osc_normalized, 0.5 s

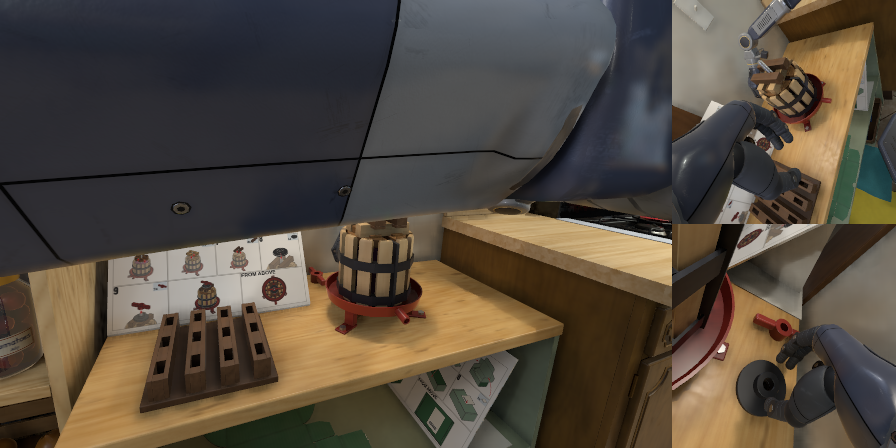R 606 -321 55, 0 0 -100, 70 71 0, 45, tips 15 17 124, 24 77 125, 6 77 125, -10 40 66, -21 39 60. L 357 119 342, 0 0 -100, -26 97 0, 32, tips 15 -24 124, 24 -70 125, 6 -70 125, -10 -40 66, -21 -39 59. Base. Camera 99 425 383, 59 -77 -23, -79 -61 4

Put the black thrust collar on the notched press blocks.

[-0.003, 0.005, -0.178, 0.000, 0.000, 0.000, 0.07, 0.000, 0.000, 0.000, 0.000, 0.000, 0.000, 0.000, 0.000, 0.000, 0.000, 0.000, 0.000, 0.000, 0.000, 0.000, 0.000, 0.000, 0.000, 0.000, 0.000, 0.000, 0.35, 0.000, 0.000, 0.000, 0.000, 0.000, 0.000, 0.000, 0.000, 0.000, 0.000, 0.000, 0.000, 0.000, 0.000, 0.000, 0.000, 0.000, 0.000]
